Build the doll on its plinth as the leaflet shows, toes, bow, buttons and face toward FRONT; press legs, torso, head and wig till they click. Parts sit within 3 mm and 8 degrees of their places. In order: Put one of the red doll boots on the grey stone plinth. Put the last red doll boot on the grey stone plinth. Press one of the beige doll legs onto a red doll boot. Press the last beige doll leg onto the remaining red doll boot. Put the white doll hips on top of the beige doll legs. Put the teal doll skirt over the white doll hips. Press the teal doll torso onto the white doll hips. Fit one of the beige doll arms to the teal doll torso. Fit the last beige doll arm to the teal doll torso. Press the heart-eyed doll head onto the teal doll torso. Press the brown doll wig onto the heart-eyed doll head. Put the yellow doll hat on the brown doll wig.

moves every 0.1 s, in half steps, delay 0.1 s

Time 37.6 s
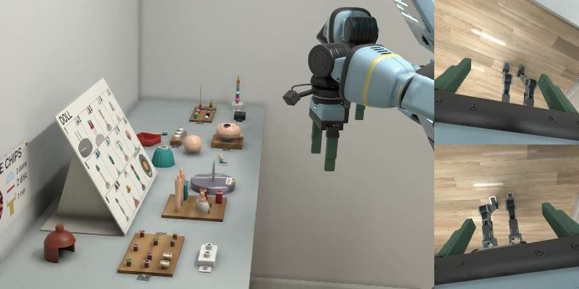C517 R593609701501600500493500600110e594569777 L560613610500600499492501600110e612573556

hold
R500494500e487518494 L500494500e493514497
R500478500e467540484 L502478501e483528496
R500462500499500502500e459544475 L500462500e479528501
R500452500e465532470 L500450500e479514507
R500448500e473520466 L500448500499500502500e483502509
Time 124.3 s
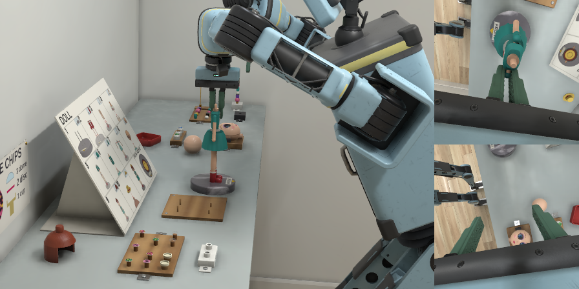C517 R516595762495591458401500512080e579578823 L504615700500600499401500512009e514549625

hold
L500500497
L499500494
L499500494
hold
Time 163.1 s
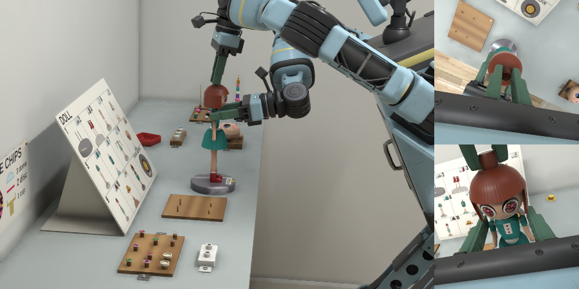C517 R500610694403520511511499599061e557558753 L503590692480598496485501599015e549546627

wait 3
L502502501
L502504501
L500504500
L500502500500498500512
L500500500
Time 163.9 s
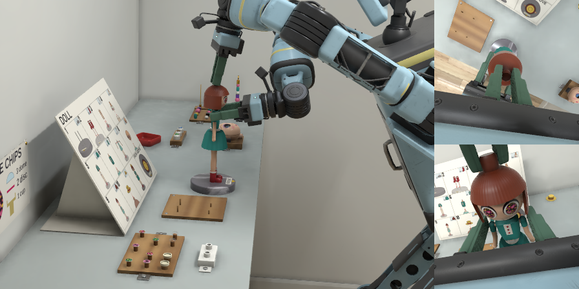C517 R500610694403520511511499599061e557558753 L503591692480598496484501599016e549546627

hold
hold
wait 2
L503486500
L506470499500502500540
L508458496500504500540
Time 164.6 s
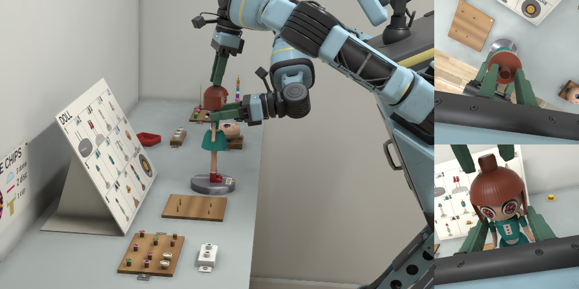C517 R500610694403520511511499599061e557558753 L503589692480598496484501599027e549546627

L514454486500508497540
L528474461499518494536
L541500436499530492500
L553514417499540489500e516510403
L560516409497544488500e520518398
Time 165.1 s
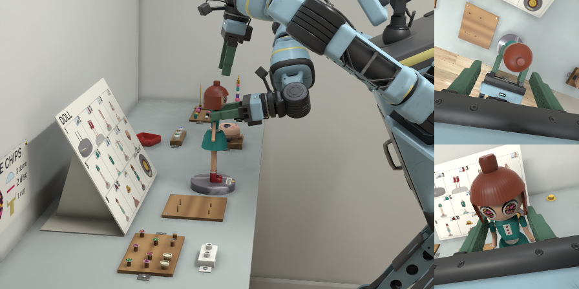C517 R500610694403520511511500599061e557558753 L509582684483598498498502600080e552544618

L562516406497546488500e526524398
L564518407497546488500e531528404
L562518406497546488500e535532408
L558518411497544488500e536534419
L550524425497536488500e532532434
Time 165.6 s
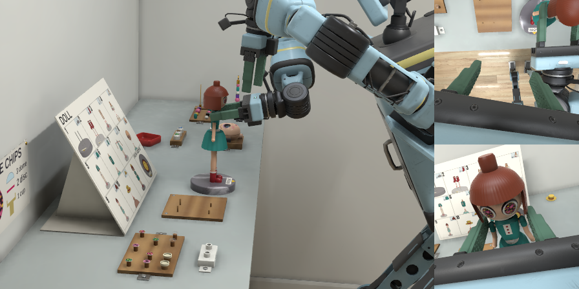C517 R500610694403520511511499599061e557558753 L526587658493600501540502591080e560551590

L536532445497526490500
L519534469499516494500
R499502502500500500512 L506532489
L500518500
hold
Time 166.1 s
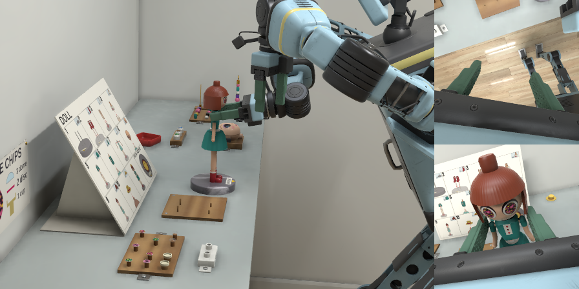C517 R500610694403520511511499599061e557558753 L534595646500600501559500581080e565558578

L500500500
R503498500
R517496498
R534494496
R556488494
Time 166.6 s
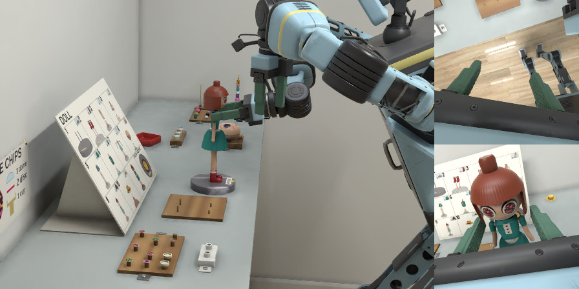C517 R501610694403520511511499599073e558557753 L534595646500600500559500581080e565559578

R570480492e516468480
R561468495e526452477
R541452497500502500469e525454492
R515430510500502497500
R494416526499500494500
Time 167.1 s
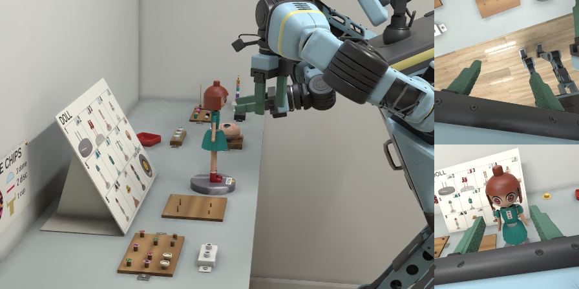C517 R516602692403520511512500599068e562548750 L534595646500600500559500581080e565559578

R479442562498500486500
R471476587498502480500
R480494563
R494500521500500497500
hold
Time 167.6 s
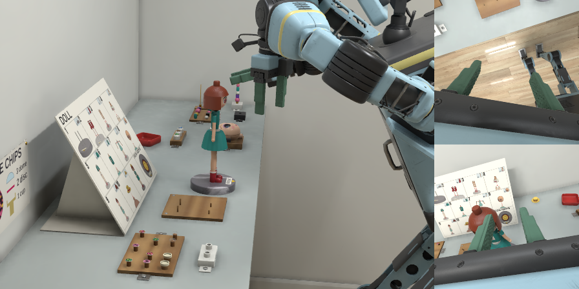C517 R512590707406531512512500599042e568541771 L534595646500600500559500581080e565559578

R500500497
R497500507500500497500
R483502550499500489500 L500500503
R471504594497502478500
R465508618496502473500
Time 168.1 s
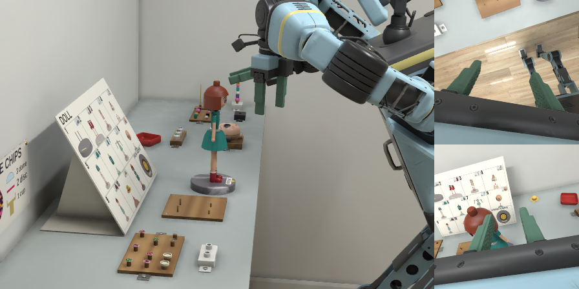C517 R511590711407535512512500599042e569541776 L534595645500600500559500581080e565559578

R465508618496502473500e537532617
R465506615497502475500e538544607
R464504612497502475500
R463506614498502473500
R463504617498502473500
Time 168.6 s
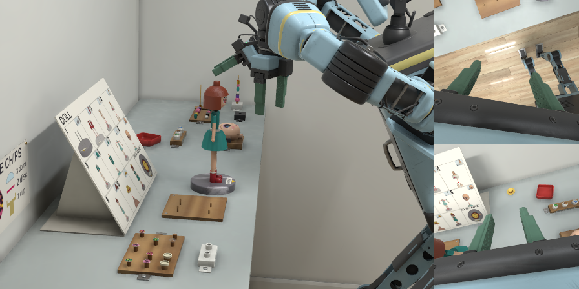C517 R501592743419558511514501599042e580550806 L534596646500600500559500581080e565559578

R466506613497502475500
R465508615497502475500
R465512615497500475500
R466518613498500473500e509514515
R467530612498502473500
